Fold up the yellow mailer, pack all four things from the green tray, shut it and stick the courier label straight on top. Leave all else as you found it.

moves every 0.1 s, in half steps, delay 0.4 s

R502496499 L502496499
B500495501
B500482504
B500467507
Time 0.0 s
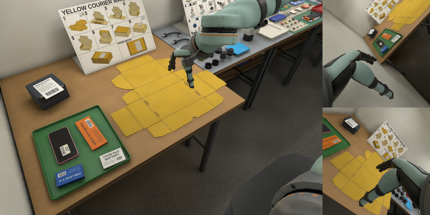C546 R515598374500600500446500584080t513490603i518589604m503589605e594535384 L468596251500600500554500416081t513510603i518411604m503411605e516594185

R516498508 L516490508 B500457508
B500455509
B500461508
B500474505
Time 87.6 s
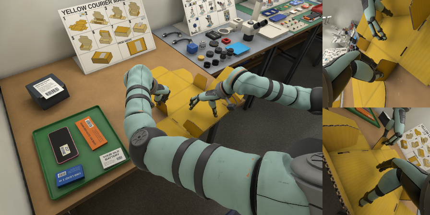C546 R542655392500600500410500543080t513489603i518590604m503589605e635628378 L500650399490598514418500443000t514466604i517457605m503458603e495597310

hold
R502496499 L503498497500504500500
L503498497501510498500t504463475m502512493
L502496499501510498500
R503498497 L501496498500510500500
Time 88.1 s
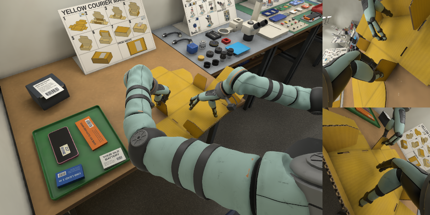C546 R542655392500600500410500543080t513489603i518590604m503589605e635628378 L500650398490598514418500443000t514466604i517456605m503458603e495597310

R514504487 L501498498499510502500t503463475i498523486
R524510479 L501496496498510501500
R521516483498500499500 L503496497498506499500
R513520491497500497500
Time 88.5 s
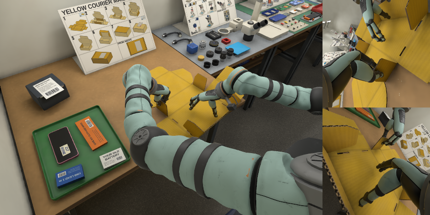C546 R542655392500600500410500543080t513489603i518590604m503589605e635628378 L500650398492598516414501449000t514466604i517456605m503459603e496597311

R505522497495500497500 L501498498
R502522499495500497500
R502520499495500497500 Lm502511494
R502520499 L500496500500500500500
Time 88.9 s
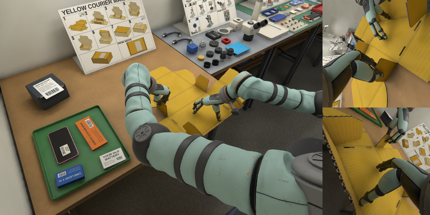C546 R546658389501600499410501543080t513490604i518590604m503589605e639630376 L500650398492598515411500454000t514466604i518456605m503459603e497596313

Rt502497499m501500502
Rm501500503
Rt503497499 L500496500501496498500t501471484i498518491m501509496
Rm501501503 L504494499503484490500t500489496i499506498m500503499
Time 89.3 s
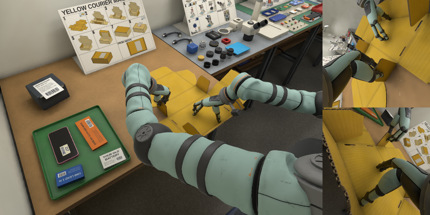C546 R546660389501600497410502543080t511491604i518590604m503590603e639630376 L500650398492598516411500454000t514466604i518456605m503458604e497596313

R502518499496500493500m501501503 L509490498505470483500t500501500i500499500m500499500e483508469
Rt504497499m501501503 L511488499506464479500i500498500e479510461
R503520497 L511488497506464479500t501498499i501500500m500502499e482514460
Rt504496499 L511488497506464477500t501498499i500499500m500502499
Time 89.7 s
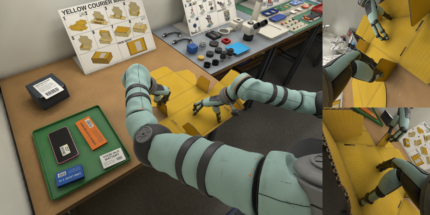C546 R546660389500600498410501543080t511491603i518590604m503589604e639631376 L500650398493598516413502451000t514466604i518456605m503458604e497596313

L511488499508462477500t501501499i500497500m500499499
Rm501501502 L509488504509464475500t501507499i500490500m500491499
Rt505496498m501502502 L506488508507468473500t501501499i500496500m500495498
Rt505495498 L503488511508470471500t500505499i500493500m501490499
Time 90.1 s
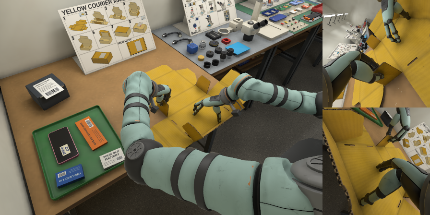C546 R546660389500600499410500543080t511491603i518590604m503589605e639631376 L503648398503598520430516430002t513469605i518455605m502455605e493599305

Rt506495498 L505490514509470473500t500504500m501495501
L512498516507478481500t499511500i500490500m501491501
Rt505494498m502502502 L520504518503488490500t499507500i500495500m500497501
Rt506494497 L524508519t500510500i500494500m500495500
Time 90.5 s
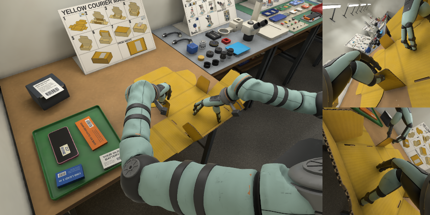C546 R546660389499600499410500543080t512491603i518590604m503589605e639631376 L505646399516595528456532416013t514474604i518449605m502449604e491603298

Rm502502501 L523510516t500507500
L514506510m500497500
Rt504494498
Rt500495498m501503501 Lt501500500
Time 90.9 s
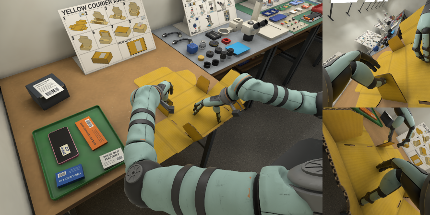C546 R546660389499600499410500543080t512491603i518590604m503589606e639631376 L508646403523591534472539412029t512483604i518441605m503441605e493606296

Rt502495498 Lt501498500
Lt501497501
Rt503495498 Lt501496501
Rt502495498 L498500501t501496501
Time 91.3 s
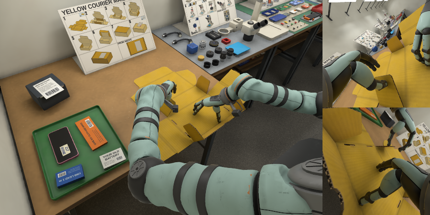C546 R546660389499600499410500543080t514490603i518590604m504589605e639631376 L511647405522592533472539412037t512488604i518439605m503438605e494606299

Rt501495498 L495500503t501496500
Rt503495498 Lt500496500
Rt502495498
Rm502503501 Lt500497500
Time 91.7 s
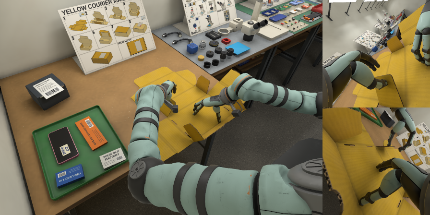C546 R546660389499600499410500543080t513490602i518590604m503589605e639631376 L511647404522592534472539412035t513486605i518439605m503438605e494606299

Rt499495498 Lt500498500
Rt503495498
hold
Rt502495498
